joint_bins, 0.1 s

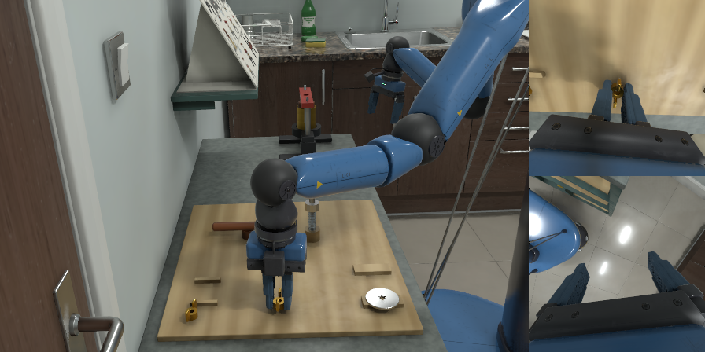R joints 46 -10 126 7 -111 90, 307 -412 851, 15 1 -99, 72 -69 10, 94. L joints 44 37 61 0 -97 49, 486 609 835, 0 0 -100, -100 -4 0, 19. Torso joints 661. Base. Camera 340 1360 1408, 19 -89 -40, -98 -19 -4

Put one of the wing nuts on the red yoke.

128 128 128 128 128 128 255 128 129 135 128 121 128 31 128 128 128 128
